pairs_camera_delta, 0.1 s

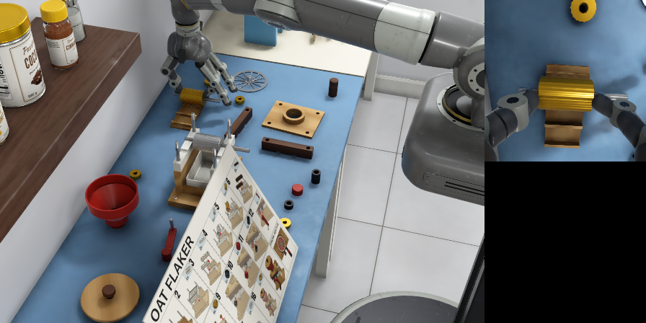R -132 -195 1767, 1 74 67, 96 17 -21, 56, tips 0 -40 175, 30 103 173, 0 39 178, -30 104 172. Base. Camera 1098, -1 -74 -67

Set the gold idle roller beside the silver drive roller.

position x=+0 y=+0 z=+0 rotation rx=+0.0 ry=+0.0 rz=-0.1 grip=-15 thumb thumb_x=+0 thumb_y=+19 thumb_z=-5 index index_x=+0 index_y=-3 index_z=+2 middle middle_x=+0 middle_y=-30 middle_z=-9 ring ring_x=+0 ring_y=-4 ring_z=+2 | base forward=+0 left=+0 turn_left=+0.0
